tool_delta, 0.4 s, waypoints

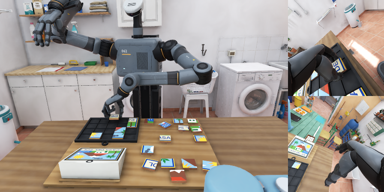R -380 44 838, 0 100 0, -30 0 -96, 96, tips 17 -13 122, 29 106 123, 6 107 125, -18 107 121. L -173 437 929, 0 100 0, 100 0 -5, 46, tips 17 -14 123, 26 -76 124, 6 -77 124, -14 -43 56. Base. Camera 497, -1 34 94, 100 3 0

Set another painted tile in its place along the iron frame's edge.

R501500500i500500500m500500500r500500500 L507492509501501499486t501492499i500504499m500504499r500500500 B500500500
